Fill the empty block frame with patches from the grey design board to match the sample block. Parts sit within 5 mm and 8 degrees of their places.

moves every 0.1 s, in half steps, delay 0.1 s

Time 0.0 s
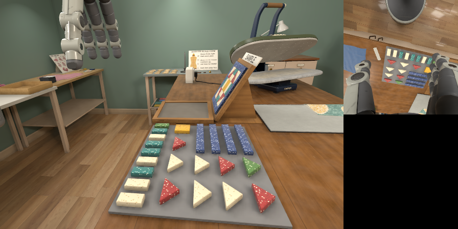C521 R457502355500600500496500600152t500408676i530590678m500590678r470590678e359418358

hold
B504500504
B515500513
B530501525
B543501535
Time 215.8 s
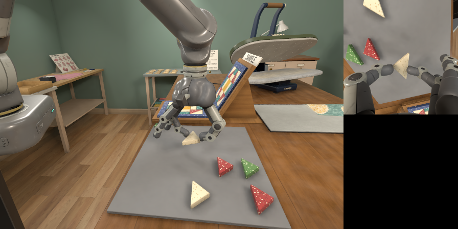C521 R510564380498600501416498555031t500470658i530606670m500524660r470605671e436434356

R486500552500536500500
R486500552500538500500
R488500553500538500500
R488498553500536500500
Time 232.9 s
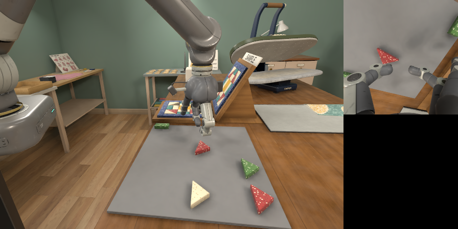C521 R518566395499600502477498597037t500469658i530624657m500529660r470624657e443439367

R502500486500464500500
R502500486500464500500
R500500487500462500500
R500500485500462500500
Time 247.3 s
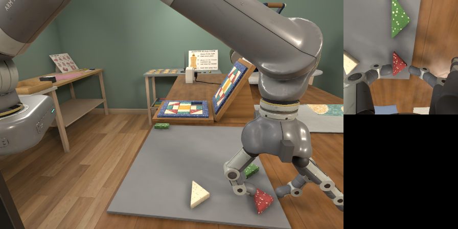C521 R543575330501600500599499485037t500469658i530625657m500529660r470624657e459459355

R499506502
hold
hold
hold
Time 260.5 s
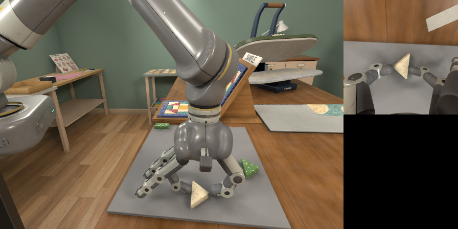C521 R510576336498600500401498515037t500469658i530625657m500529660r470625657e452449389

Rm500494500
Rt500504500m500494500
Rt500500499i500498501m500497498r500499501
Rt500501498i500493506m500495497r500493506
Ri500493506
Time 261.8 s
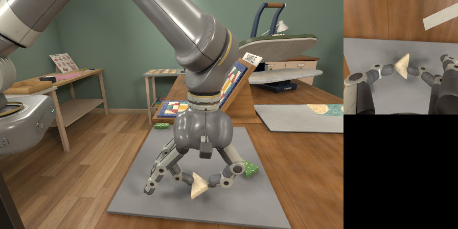C521 R510568338498600500401498514031t500471658i530605671m500525661r470606671e447444391

R508478574500488500500
R512490590500486500500
R513496598499486502500
R514498603500484500500
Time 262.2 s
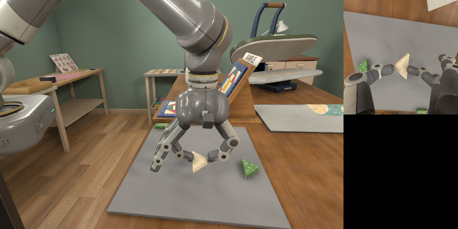C521 R512564355499600500400499505031t500471658i530603672m500525661r470603672e441442399

R514500603502484501500
R513500605502484501500
R513500605500484500500
R513500605500484500500
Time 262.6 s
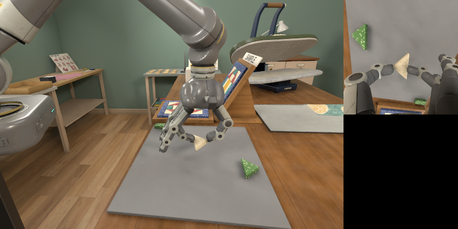C521 R516564378498600500400498493031t500471658i530603672m500525661r470603672e438442408

R514500603500484500500
R514500603503484499500
R513500605503484499500
R513500605500484500500
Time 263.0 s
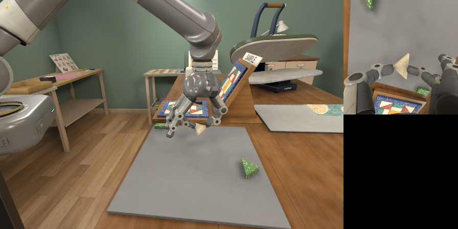C521 R519564401499600500402499481031t500471658i530603672m500525661r470603672e435445417

R513500605500484500500
R513500605500484500500
R514500603501484498500
R514500603503484499500
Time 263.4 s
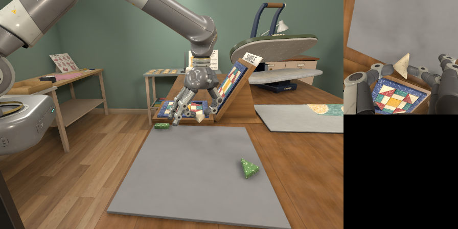C521 R522564425498600499405498469031t500471658i530603672m500525661r470603672e435451425

R511500604502484501500
R514500603500484500500
R513500605501484498500
R513500605503484499500
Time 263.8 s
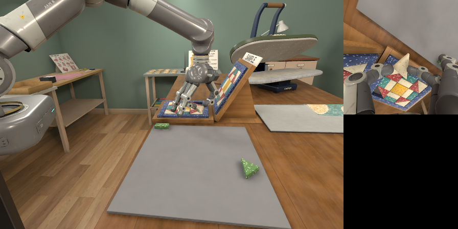C521 R525564448498600499410498457031t500471658i530603672m500525661r470603672e436459432

R514504603503484499500
R514510601501484498500
R513514598500486500500
R512516590502488501500
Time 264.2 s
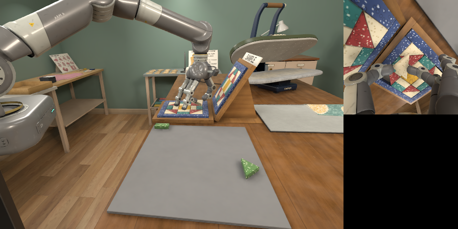C521 R528565471499600499415498447031t500471658i530603672m500525661r470603672e441473437

R511516571503490499500
R508514553503490499500
R506510535
R504506520503498499500
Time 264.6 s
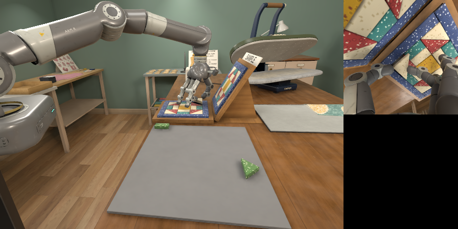C521 R529568486499600499420498440031t500471658i530603672m500525661r470603672e445485439

R502502507
hold
hold
hold
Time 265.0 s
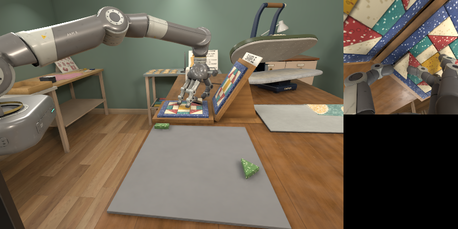C521 R530569487499600499420499440031t500471658i530603672m500525661r470603672e446485439

hold
R501502498t500503499i500501499m500495498r500501499
R503506499t500502499i500504498m500496498r500504498
R503510499500502500500i500506497r500506497
R501512498i500507496r500507496
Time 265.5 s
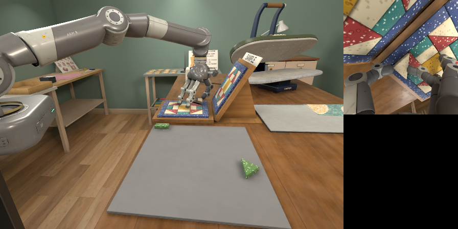C521 R530570487499600500420499440031t500471658i530604672m500525661r470604672e446486439

R499510497i500507496m500497499r500507496
R498510499i500506496r500506496
R500508500i500505496r500505496
R502506501t500501500i500504497r500505496
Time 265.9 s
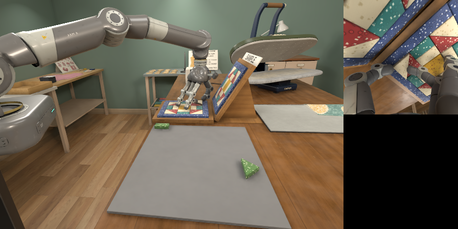C521 R530572487499600500420499441031t500471658i530614666m500525661r470614666e446487439

Ri500503497r500503497
Ri500503498r500502498
Rr500501499
Rm500498499r500502499
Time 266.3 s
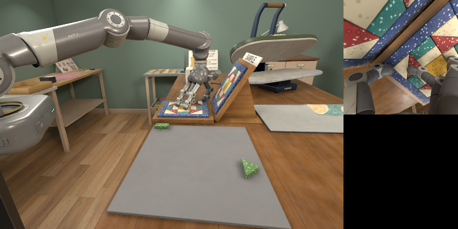C521 R530573487499600499420499441031t500471658i530618662m500525661r470617663e446487439

Rr500501499
Rt500501500m500499500r500499500
Rt500499500m500501500r500498501
Rt500498500m500502500
hold
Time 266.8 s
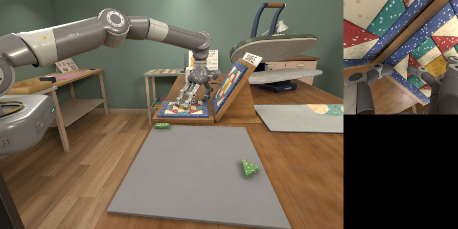C521 R530573487499600500420499441031t500471658i530619662m500525661r470617663e446487439

Rt500499500i500502498m500502500r500503498
Rt500501500i500504497r500505496
Ri500505496r500505496
Rr500504497
Ri500502498m500500499r500503498
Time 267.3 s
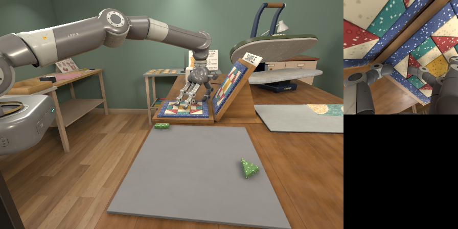C521 R530573487499600500420499441034t500470658i530623658m500527661r470622659e446487439

hold
R500498500t500496500i500502498m500504500r500501499
R500486500t500491503m500512507
R499474497t500486512i500504496m500518517
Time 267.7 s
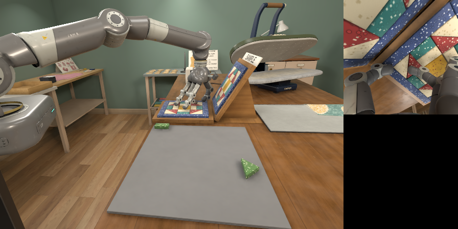C521 R530573487499600500420499441037t500469658i530622660m500529660r470624658e446487439

R491468489t500476517m500518514r500502498
R484470476m500516510r500503497
R474472456i500504496
R463476438t500495502i500503497m500506502
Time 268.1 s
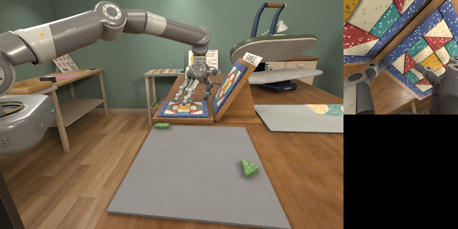C521 R528566483499600500420499441082t500446675i530622660m500551677r470622659e441475439

R459474430
R457472430
R457468430
R458462428i500505496
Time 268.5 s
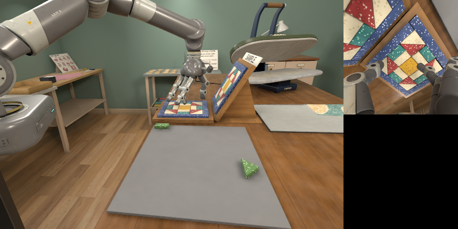C521 R519560468500600500420500441088t500443676i530621660m500555678r470622659e430457435

R456458425e460430460
R457456424i500503497
R458454426
R459454430
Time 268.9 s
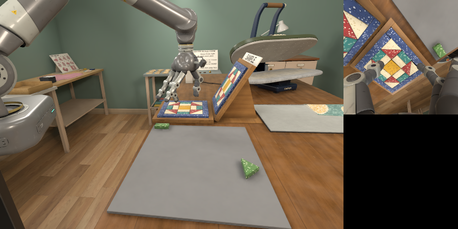C521 R509551452500600501420500441088t500443676i530625657m500555678r470622659e421441425

R462458435498500499500
R465462439
R471466447
R476472457499500502500
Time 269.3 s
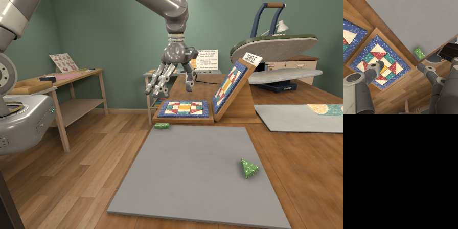C521 R501542438501600500420501441088t500443676i530625657m500555678r470622659e412431416

R482480469
R488486479
R493492489
hold
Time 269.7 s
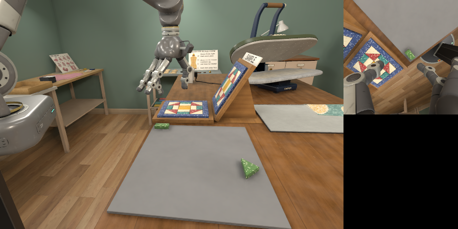C521 R497538432500600501420501440088t500443676i530625657m500555678r470622659e409428411

hold
hold
hold
hold
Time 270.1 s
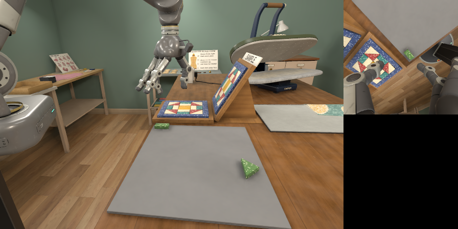C521 R497538431500600500420500440088t500443676i530625657m500555678r470622659e409428411

hold
hold
hold
hold
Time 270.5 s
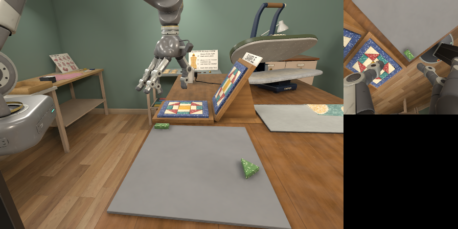C521 R497538431500600500420500440088t500443676i530625657m500555678r470622659e409428412

hold
hold
hold
hold
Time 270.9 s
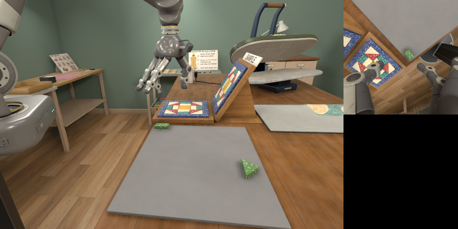C521 R497538431500600500420500440088t500443676i530625657m500555678r470622659e409428412

done
